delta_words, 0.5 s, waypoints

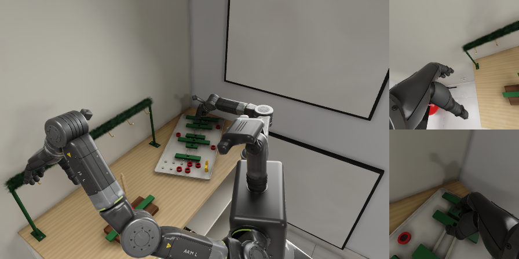R -4 939 1450, -43 90 1, 3 1 100, 22, tips 15 21 124, 15 72 125, 7 44 74, -10 40 66, -22 39 60. L -396 552 550, 0 100 0, 98 0 -21, 96, tips 15 12 123, 21 -106 124, 4 -106 125, -13 -107 122, -28 -104 102. Base. Camera 1031, -1 58 82, 100 2 0

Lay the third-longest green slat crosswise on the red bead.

R right 38 down 32 away 90 cw 11 close 1t500500500i500500500m500500500r500500500l500500500 L right 0 B500500500
